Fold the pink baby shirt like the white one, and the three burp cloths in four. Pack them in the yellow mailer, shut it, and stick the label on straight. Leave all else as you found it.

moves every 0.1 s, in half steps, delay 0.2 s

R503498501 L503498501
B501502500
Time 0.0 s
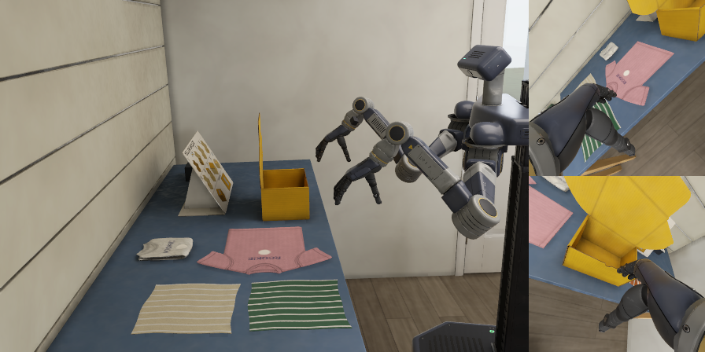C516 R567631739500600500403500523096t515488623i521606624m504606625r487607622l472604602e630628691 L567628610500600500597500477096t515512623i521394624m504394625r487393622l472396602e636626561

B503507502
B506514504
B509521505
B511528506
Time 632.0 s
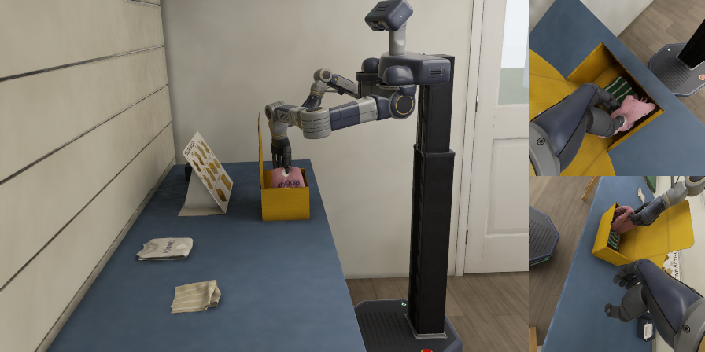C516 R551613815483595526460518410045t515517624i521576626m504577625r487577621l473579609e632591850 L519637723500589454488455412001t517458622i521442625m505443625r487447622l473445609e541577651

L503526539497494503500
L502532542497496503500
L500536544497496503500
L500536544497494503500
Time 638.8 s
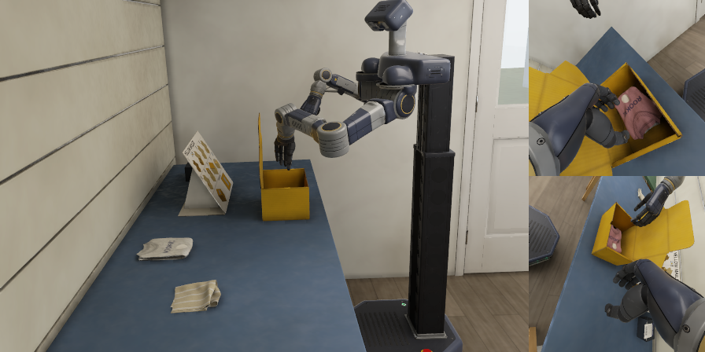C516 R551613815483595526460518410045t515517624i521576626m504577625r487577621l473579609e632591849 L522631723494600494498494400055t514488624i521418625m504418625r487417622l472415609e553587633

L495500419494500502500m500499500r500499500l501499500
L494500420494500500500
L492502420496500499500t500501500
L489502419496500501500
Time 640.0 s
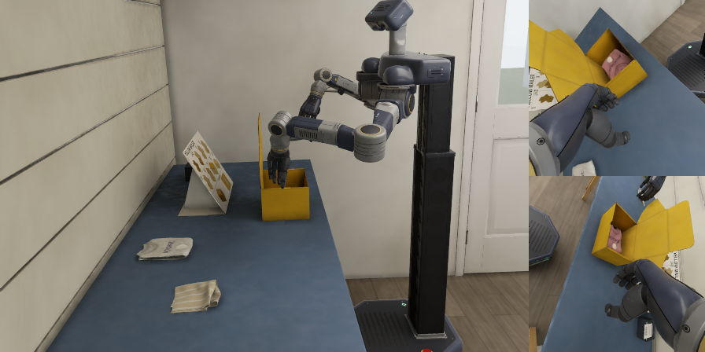C516 R551613815483595526460518410045t515517624i521576626m504577625r487577621l473579609e632591849 L512633668492598484498484401058t515490624i521417625m504416625r487416622l473414609e577585611

L461506431i500499500
L455508437496500501500
L454508446494500502500
L472504467
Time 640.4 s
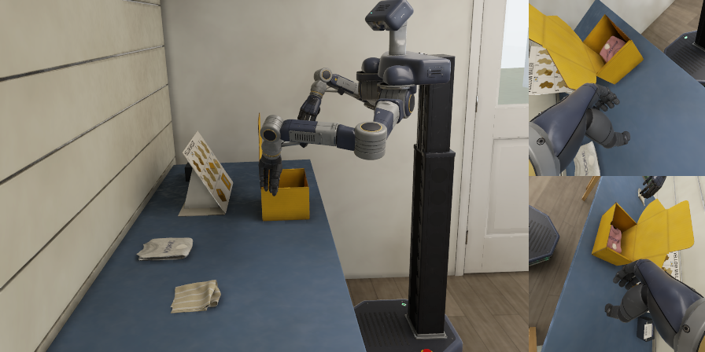C516 R551613815483595526460518410045t515517624i521576626m504577625r487577621l473579609e632591849 L503634653491598481498481402059t515490624i521416625m504416625r487416622l473413609e575583612

L492500488498500501500
hold
hold
hold
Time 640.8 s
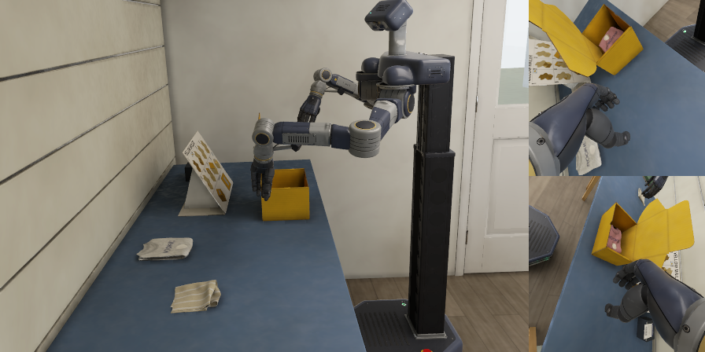C516 R551613815483595526460518410045t515517624i521576626m504577625r487577621l473579609e632591849 L499635649491598480498479402059t515490624i521416625m504416625r487416622l473413609e573583613

hold
L501500502
hold
hold
L503498501
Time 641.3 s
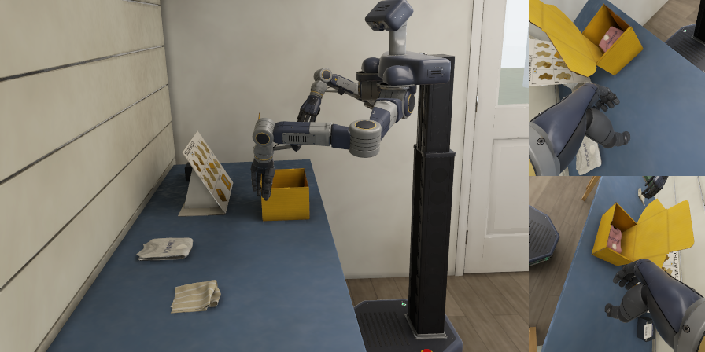C516 R551613815483595526460518410045t515517624i521576626m504577625r487577621l473579609e632591849 L499635649491597479498479402059t515490624i521416625m504416625r487416622l473413609e573583613

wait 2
B501502500
B502509500
B505519500
B507528499
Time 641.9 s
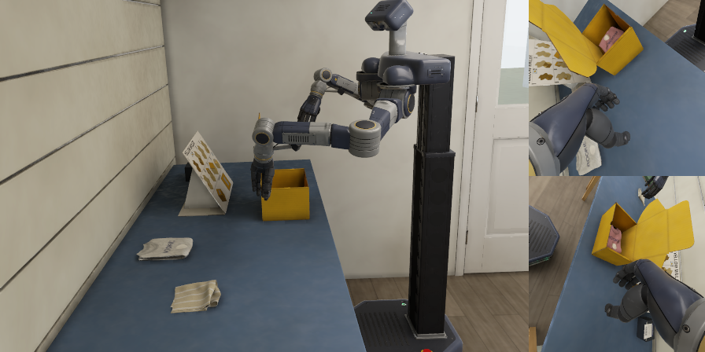C516 R551613815483595526460517410045t515517624i521576626m504577625r487577621l473579609e632591848 L499635649491597479498479402059t515490624i521416625m504416625r487416622l473413609e572582612

B510537499
B512546500
B514552500
B515557499
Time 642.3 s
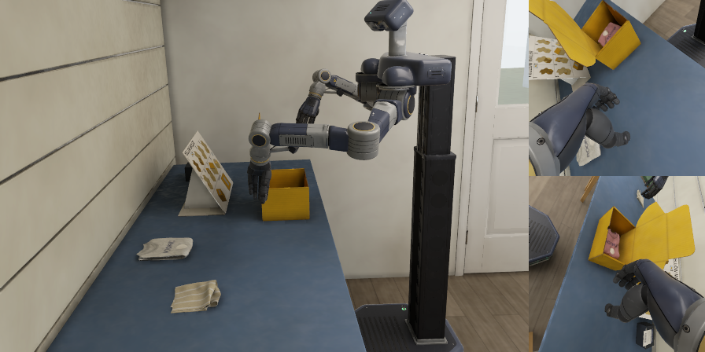C516 R547613801483595526460517410045t515517624i521576626m504577625r487577621l473579609e627591833 L495635636491597479498479402059t515490624i521416625m504416625r487416622l473413609e568583596

B516561499
B517564499
B517565499
B517565499
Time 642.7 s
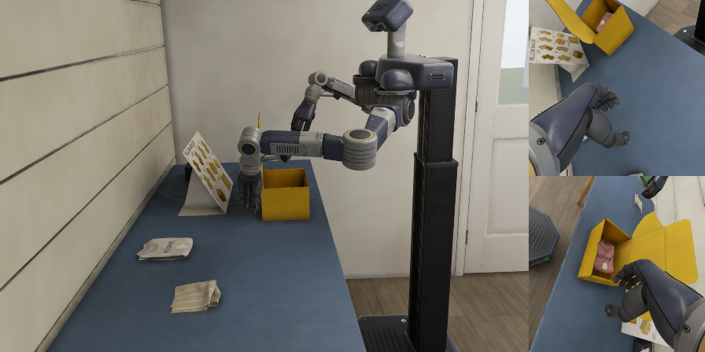C516 R540613776483595526460518410045t515517624i521576626m504577625r487577621l473579609e620591806 L488635610491597479498479402059t515490624i521416625m504416625r487416622l473413609e560582570

B516563500
B515559500
B514554499
B513548499
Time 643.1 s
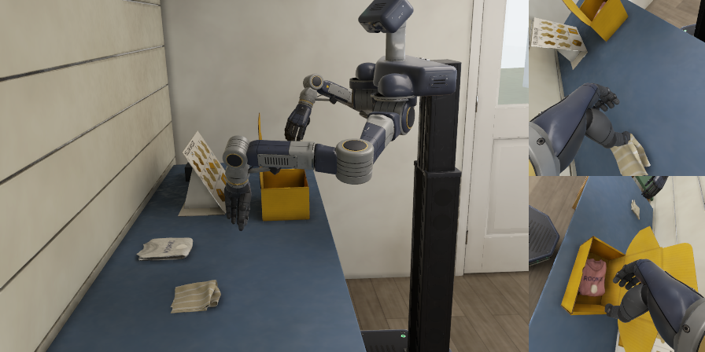C516 R532613747483595526460518410045t515517624i521576626m504577625r487577621l473579609e613591779 L480635582491597480498479402059t515490624i521416625m504416625r487416622l473413609e552582543

B511541499
B509533500
B506524500
B504514500
